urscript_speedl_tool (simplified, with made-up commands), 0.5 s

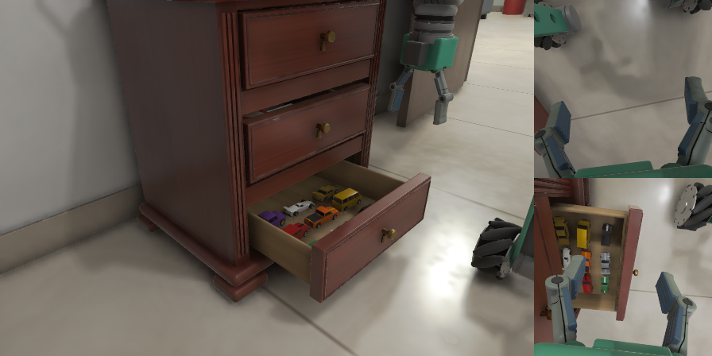R 268 229 686, -4 100 -2, 61 1 -80, 81. L 480 239 394, 0 100 0, 67 0 -75, 116. Camera 530, -1 46 89, 100 2 0

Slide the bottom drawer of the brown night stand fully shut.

right: speedl(in_tool([-0.028, 0.059, 0.081, 0.11, -0.28, 0.57]), a=5)
right: rq_move(255)
left: speedl(in_tool([0.002, 0.001, -0.001, 0.00, 0.00, 0.00]), a=5)
left: rq_move(0)
